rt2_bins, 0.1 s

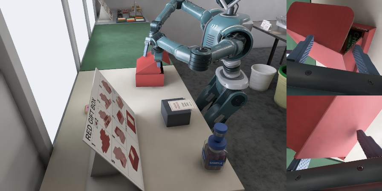R 499 -94 129, 22 35 -91, 50 76 41, 87. L 424 84 179, -6 -61 -79, 6 79 -61, 80. Base. Camera 437 1251 678, 7 -83 -55, -100 -7 -2

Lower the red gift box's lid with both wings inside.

0 128 128 127 129 127 128 60 117 128 134 131 131 137 110 128 128 128
